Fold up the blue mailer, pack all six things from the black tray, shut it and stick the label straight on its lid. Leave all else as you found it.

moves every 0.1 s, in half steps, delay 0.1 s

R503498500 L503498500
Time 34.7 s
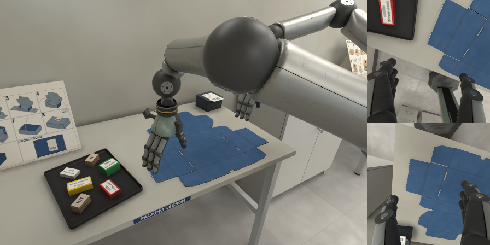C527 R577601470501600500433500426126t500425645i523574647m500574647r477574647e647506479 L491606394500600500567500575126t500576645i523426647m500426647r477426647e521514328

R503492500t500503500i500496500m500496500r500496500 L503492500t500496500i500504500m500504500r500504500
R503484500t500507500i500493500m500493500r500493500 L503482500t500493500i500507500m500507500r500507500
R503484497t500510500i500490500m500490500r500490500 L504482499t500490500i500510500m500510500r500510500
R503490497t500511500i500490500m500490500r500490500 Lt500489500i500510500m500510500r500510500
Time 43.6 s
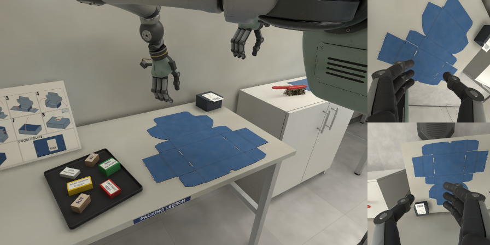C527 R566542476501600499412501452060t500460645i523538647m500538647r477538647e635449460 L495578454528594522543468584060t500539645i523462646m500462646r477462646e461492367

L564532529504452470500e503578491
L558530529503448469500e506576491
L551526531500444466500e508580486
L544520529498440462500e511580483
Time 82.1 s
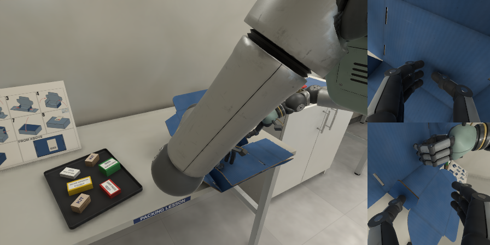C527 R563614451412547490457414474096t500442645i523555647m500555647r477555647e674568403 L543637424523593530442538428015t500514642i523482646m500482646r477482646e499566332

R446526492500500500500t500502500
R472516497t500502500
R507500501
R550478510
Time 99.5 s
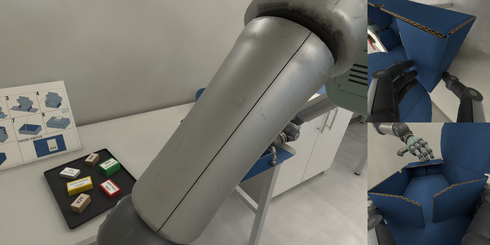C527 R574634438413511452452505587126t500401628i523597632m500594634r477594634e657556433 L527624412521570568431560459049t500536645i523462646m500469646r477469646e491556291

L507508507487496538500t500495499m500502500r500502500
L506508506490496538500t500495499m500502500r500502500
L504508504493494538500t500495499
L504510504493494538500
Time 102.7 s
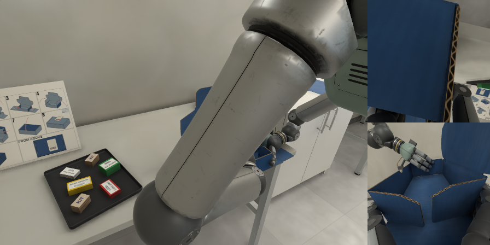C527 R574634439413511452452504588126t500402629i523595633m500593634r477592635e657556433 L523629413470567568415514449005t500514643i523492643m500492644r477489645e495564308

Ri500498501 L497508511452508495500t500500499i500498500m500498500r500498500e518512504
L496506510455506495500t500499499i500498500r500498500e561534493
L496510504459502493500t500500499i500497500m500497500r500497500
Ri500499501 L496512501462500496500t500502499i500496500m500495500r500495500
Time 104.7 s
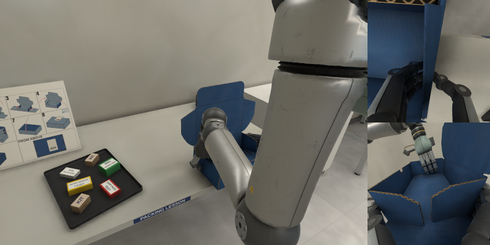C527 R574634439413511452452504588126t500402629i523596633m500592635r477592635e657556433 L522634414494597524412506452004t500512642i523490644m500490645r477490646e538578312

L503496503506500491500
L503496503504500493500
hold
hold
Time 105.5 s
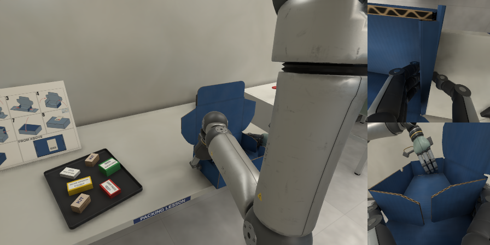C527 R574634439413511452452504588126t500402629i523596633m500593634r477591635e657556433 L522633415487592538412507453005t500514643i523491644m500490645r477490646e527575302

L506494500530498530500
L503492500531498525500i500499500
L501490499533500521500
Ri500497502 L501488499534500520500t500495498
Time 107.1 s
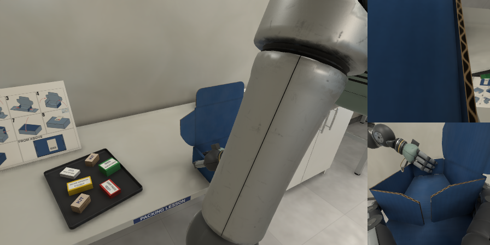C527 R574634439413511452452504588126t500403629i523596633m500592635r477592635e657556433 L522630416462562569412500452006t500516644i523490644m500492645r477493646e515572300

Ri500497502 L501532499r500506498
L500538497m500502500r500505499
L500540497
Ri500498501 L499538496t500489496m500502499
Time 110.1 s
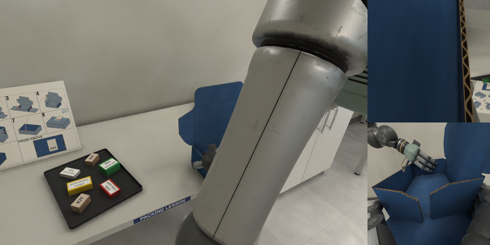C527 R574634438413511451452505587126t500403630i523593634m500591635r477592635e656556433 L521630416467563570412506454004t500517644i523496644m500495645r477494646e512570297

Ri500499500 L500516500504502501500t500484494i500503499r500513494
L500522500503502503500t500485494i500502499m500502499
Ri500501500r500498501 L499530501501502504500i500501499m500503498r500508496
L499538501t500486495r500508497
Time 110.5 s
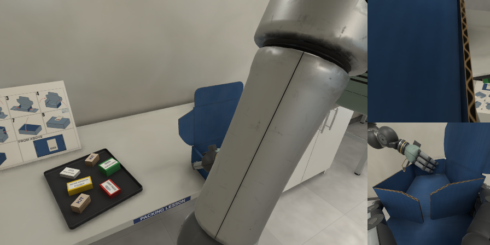C527 R574634438413510451452505587126t500403630i523594634m500592635r477593634e655556433 L521631416467563570411504454005t500517644i523496644m500495645r477495646e512570298

Rr500498501 L499542501m500503499
Ri500497502r500496503 L497540500504502504500t500487495i500501500r500507497
Rt500501501i500496502 L497538500
Rr500495503
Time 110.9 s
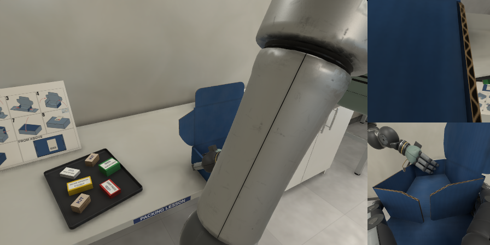C527 R574634438413510451451505587126t500403630i523594634m500592635r477594634e655556433 L521632416466565568412503453005t500518644i523495644m500495645r477495646e513570299

Ri500498501 Lm500502499
Rt500502501
Rm500499501
Ri500501499r500496502 L497532500t500490496r500505498
Rm500499500r500497502 L497520500t500497499i500501500m500501500r500502500
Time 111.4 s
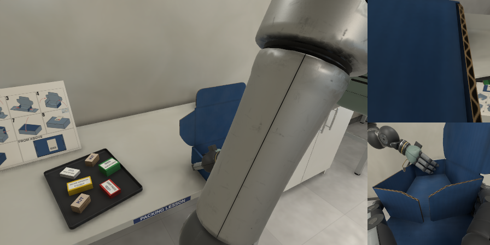C527 R574634438413510451452505587126t500404630i523592634m500592635r477593634e656556433 L521633416467566568411503454005t500518644i523495644m500495645r477495646e513571299

Rt500501501 L496506499510504507500t500501500i500499500m500499500r500499500
L496494499509504508500
Rt500502502 L496480499507502507500i500499500m500499500
L499456496493502496500t500501500i500499500m500499500r500499500
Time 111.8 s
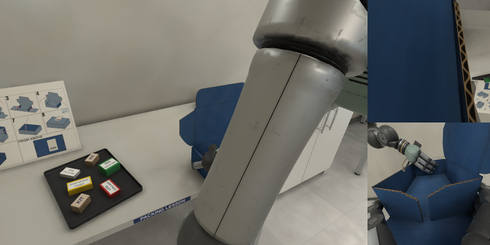C527 R574634438413511452452505587126t500403630i523592634m500590635r477592635e657556433 L521631416466565568411501455008t500519645i523494645m500493645r477493646e512570299

Ri500501500 L503438491476504482500t500503500i500497500m500497500r500497500
R501502493t500501500i500502499m500503499r500501500 L504436490470502476500t500506500i500490500m500490500r500491499
R501498493t500498498i500505498m500507497r500505498 L507440493469502478500t500506500i500489501m500489501r500488500e532510493
R500494494t500496496i500507496m500508495r500506496 L507446496470500476500t500501500i500493501m500493501r500493500e610536494
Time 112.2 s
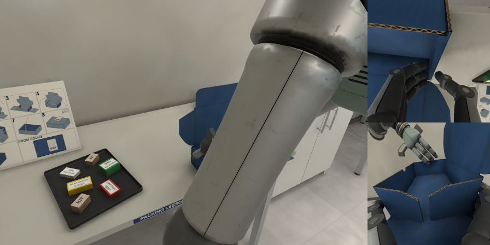C527 R574634438413511451452505587126t500404631i523593634m500592635r477593634e657556433 L521619415477579557410505456017t500523645i523488645m500488645r477488646e508568298

R501492496t500496496m500506496r500506496 L516464501481490470500i500496501m500497501r500496500e667544508
R506492497r500506496 L523486511494480463500m500499501r500499500e688534534
R504492499 L523496514497480466500t500497500i500499501e650516544
L510500504498490484500t500497500e554504528
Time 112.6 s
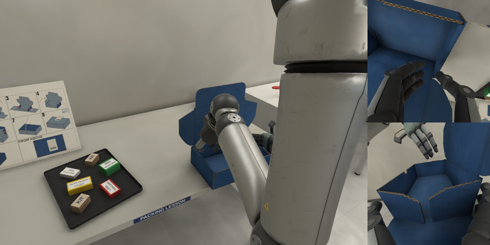C527 R575633438414510451451508587126t500400627i523600630m500599631r477600630e658556433 L526613416493588546418521447023t500523645i523483646m500483646r477483646e540576300

Rr500499501 Lt500497500e490502510
Le472502506
Le472502509
Le469502511
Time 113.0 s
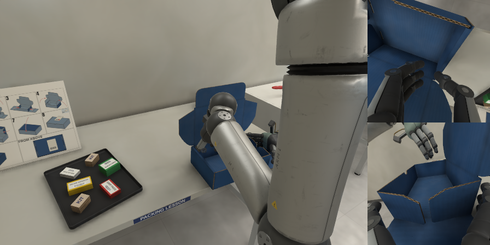C527 R574632438414510451451509587126t500400627i523600630m500599631r477601630e659555433 L526613416495589545420524445020t500520645i523482647m500482647r477482646e544577304

Le468500513
Le466500514
Le462498516
L500502497e458496517
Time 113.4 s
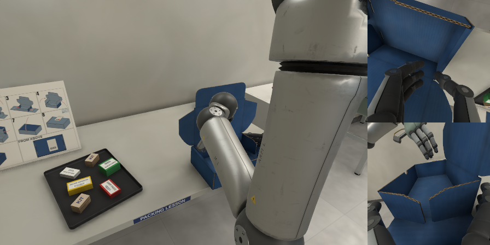C527 R575632438414510451451509587126t500400626i523600630m500599631r477600630e659556433 L526613417495589546420523445020t500520645i523482647m500482647r477482646e532577306

Le451494519
L500500497499500499500e444492520
L503500497e420484524
Le418480523
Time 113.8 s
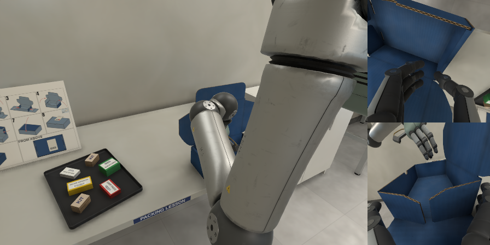C527 R575632438414510451451509587126t500400626i523600630m500599631r477600630e658555433 L526613417495589545420523445020t500520645i523482647m500482647r477482646e519574309

Le424478523
Le422472524
Le421466526
Le422462527
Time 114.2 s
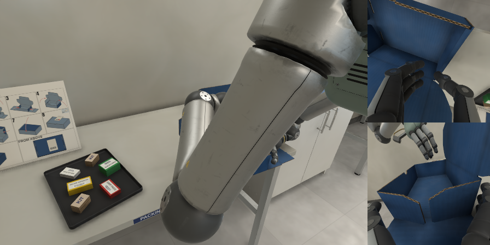C527 R574632438414510451451509587126t500400626i523600630m500599631r477600630e658555433 L526613417495589545420524445020t500520645i523482647m500482647r477482646e501568314

Le425458530
R506496500t500500501i500498501m500499501 L501500499500498494500e438460531
R527488510t500499500i500499500r500501499 L516498510498486476500e476484527
R550478521t500503503i500498502m500497502r500499501 L530496521497472458500e513508521
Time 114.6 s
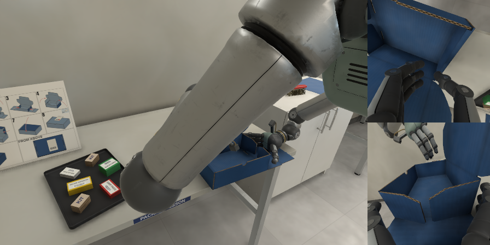C527 R576632438414510451451509587126t500399627i523599631m500599631r477600630e659555433 L527613417497589545422526443020t500520645i523482647m500482647r477482646e490561318

R564474527t500502502i500499500m500499500r500498501 L536498527498466448500e524516510
R565476522503500500500t500503502i500498501r500499500 L534504525498468451500
R555476510517502503500t500508505i500494503m500497502r500497502 L533520524493484465500
R545476494533504504500t500504503i500498501r500499501 L531540520489504480500
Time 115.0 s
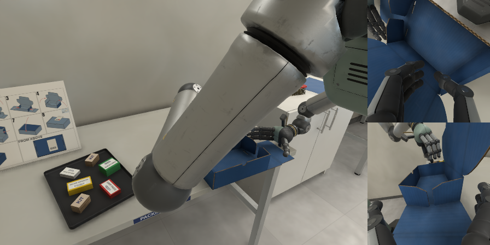C527 R589627444413512451452507587126t500402629i523596633m500596632r477599631e668550435 L535614423519587545451548427020t500520645i523482647m500482647r477482646e494564321

R541476484547506507500t500505505i500496503m500494504r500495503 L528568514484524496500
R537476477557508508500t500506506i500494505m500491506r500492505 L523586508480536509500
R535478473559510508500t500510508i500490507m500489507r500489507 L513578504487528510500
R532476470559510508500t500512508i500490506m500490506r500489507 L506558500494514506500
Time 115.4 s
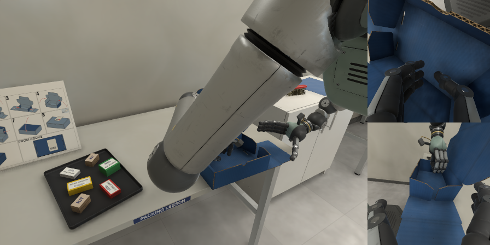C527 R597623440410524462456471585126t500408634i523591637m500590637r477593635e691545426 L541630426526592529439539431020t500520645i523482647m500482647r477482646e498565333

R531476466559508508500t500513508i500490506m500490506r500490506e576450457 L500548497
R531476466559508508500t500513507i500490506m500490506r500490506e563448464 L499540496
R532478467559510508500t500511505i500489505m500489505r500490506e556450466 L500534494
R532480470558510510500t500509503i500489504m500489503r500489505 Lt500510505
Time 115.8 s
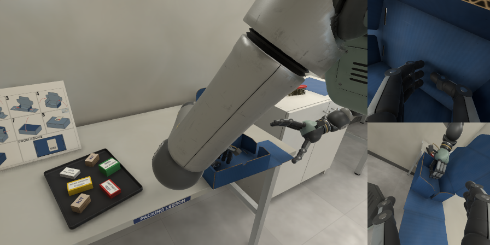C527 R605618433407532481464433565126t500421643i523579644m500578644r477581642e709534416 L540638426525593527435537433010t500510639i523482647m500482647r477482646e500566335

R532482473558510510500t500506501i500490502m500490501r500489503 Lt500515508
R534482472559510508500i500493501r500490502 Lt500518509
R532482470559508508500t500502500i500495500m500495500 Lt500521510
R531482469559508508500t500503500i500495500m500495500r500495500 Lt500524511
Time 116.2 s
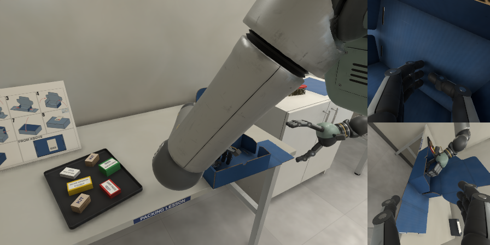C527 R612614427405530501472409531119t500429645i523567647m500566646r477568647e718525410 L540638426526593527435537433008t500508639i523482647m500482647r477482646e500566335

R532482467559510508500t500503500i500496500r500495500 Lt500526511
R530482470557510508500t500504500m500498500 Lt500528510
R517490483534506505500t500504500r500498500 L503524497t500530510
Rt500504500 Lt500531509
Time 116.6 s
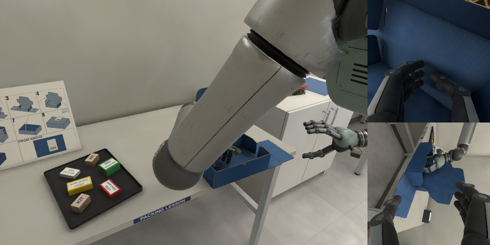C527 R619610420404521518478403491112t500432645i523563647m500562646r477563647e721524404 L541638426526593527435537433010t500510641i523482647m500482647r477482646e500566336

R497500503501500501500t500506502i500496501m500496501r500497501 Lt500533509
R496500504500500500500t500513502i500492501m500493501r500492501 Lt500534508
R494506503499502501500t500500499i500501500m500500501r500501500 Lt500535508
R484540504492510517500t500498498i500503499m500503499r500502499e477568466 Lt500536508
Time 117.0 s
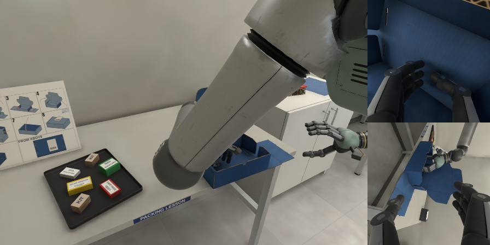C527 R619610421404519519479403490099t500441647i523558648m500558647r477558648e721525402 L541637427526593527435538433012t500512642i523482647m500482647r477482646e500566336

R473576507487520533500t500495498i500504499m500504499e449626427 Lt500536507
R460588509489516528500 Lt500536507
R455582512494508514500t500499500m500501500 Lt500536507
R452554526496504504500 Lt500536507
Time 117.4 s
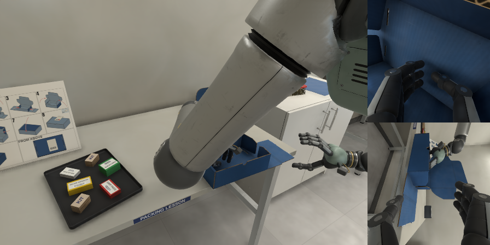C527 R612627423404502528497400498107t500437645i523562647m500562646r477562647e707550389 L541637427526593527436538434014t500514642i523482647m500482647r477482646e500566336

R455522537
R459502541 Lt500537507
R462492538
R472472523 Lt500537506
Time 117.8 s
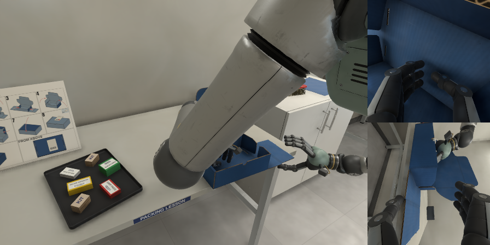C527 R603629431404502529497400499108t500436645i523562647m500562646r477562646e702555392 L541637427526593527436538433014t500514642i523482647m500482647r477482646e500566336

R482452507 Lt500538506
R480444500
R472442503501498501500t500502500i500499500m500499500r500499500
R463450512500492503500t500505501 Lt500537506
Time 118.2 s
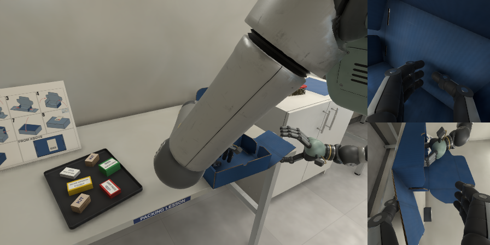C527 R599620432404503529497400499111t500433644i523562647m500562646r477562646e706551394 L541637427526593527436538433015t500516642i523482647m500482647r477482646e500566336

R456458519497488506500t500504501r500499500
R452468526494482511500i500496500m500496500r500496500
R451478533494476517500t500502501i500493500m500492500r500492500
R455496534493476521500i500490500m500489500r500489500
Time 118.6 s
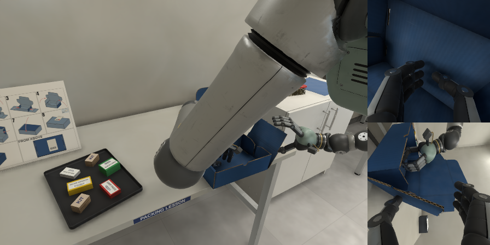C527 R589611437401496516504400502106t500434644i523558647m500558646r477558646e703550403 L541637427526593527436538433016t500516642i523482647m500482647r477482646e500566336

R461512531492478523500i500489500m500489500r500489500
R470532524494482517500t500508501i500499500m500499500r500499500
R482546518499488507500t500518502i500496501m500496501r500496501
R484538507t500526500i500492500m500492500r500492500
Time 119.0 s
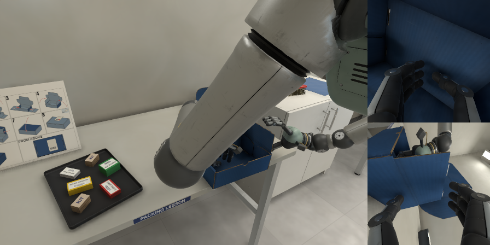C527 R584617443401485503515401507090t500443646i523551647m500551647r477550647e690558407 L541637427526593527435538433016t500516642i523482647m500482647r477482646e500566336

Rt500524499i500488500m500488500r500488500 Lt500536506
R489502497500500503500t500521498i500488499m500488499r500488499
R491498497t500515498i500492500m500492500
Rt500489500i500506500m500507500r500507500
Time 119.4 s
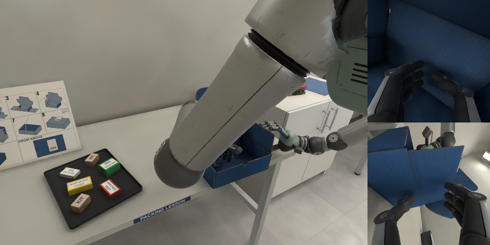C527 R583619443401485502516401507055t500465645i523538646m500538646r477537646e688560408 L541637427526593527436538433016t500516642i523482647m500482647r477482646e500566336

Rt500483500i500509500 Lt500535506
Rt500479500
Rt500481499
Rt500484499m500501500
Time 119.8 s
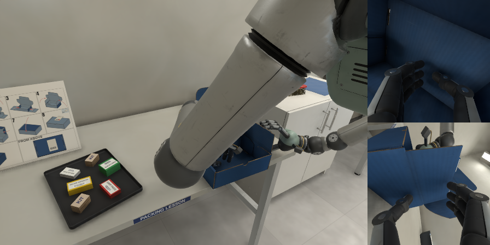C527 R583618443401484502516402507073t500455645i523546647m500546647r477546647e688560408 L541637427526593527436538433016t500516642i523482647m500482647r477482646e500566336

R493504496501500496500t500490499i500498500m500497500r500498500
R489506497504498487500m500497500
R486508497507498482500t500496500 Lt500535507
R487508499508498480500t500498500m500499500
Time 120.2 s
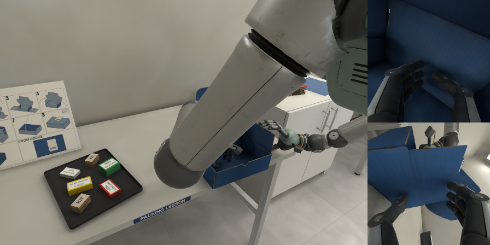C527 R582619443400493501507400503080t500447644i523545646m500544647r477545647e690557411 L541637427526593527436538433016t500516642i523482647m500482647r477482646e500566336

R489508497510498479500t500504501i500497500m500497500r500497500
R491506497510498479500t500508501i500495500m500495500r500495500
R491504497508500480500t500508501e516472524 Lt500535507
R491504497508500480500t500507500i500495500
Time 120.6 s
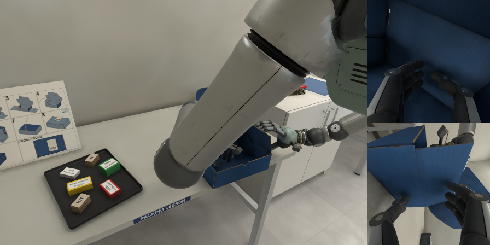C527 R580621442400508500492400497071t500452645i523544646m500541647r477541647e694551416 L541637427526593527436538433015t500516642i523482647m500482647r477482646e500566336

R492502500508500480500
R490502499508500480500t500504500 Lt500534507
R490502499508500480500t500505500i500495500m500497500r500497500
R489502497508500480500t500505500
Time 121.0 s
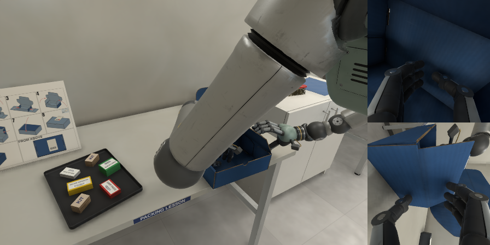C527 R579621442402522500478403490065t500457645i523544646m500539647r477539647e696547419 L541637427526593527436538433015t500515642i523482647m500482647r477482646e500566336

R489502497510500482500t500505500
R489500497510500479500t500503500m500499500
R491500497510500479500t500504500i500495500m500497500r500497500
R490502499510502479500i500495500m500498500
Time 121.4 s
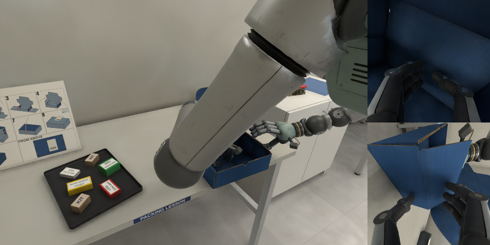C527 R578622442406535502465408483058t500461645i523542646m500537647r477537647e698543422 L541637427526593527436538433015t500515642i523482647m500482647r477482646e500566336

R489502497511502477500i500495500m500498500r500498500
R490502499511502477500
R489502497513504476500i500495500
R489504497514504477500t500503500i500499500m500499500r500499500
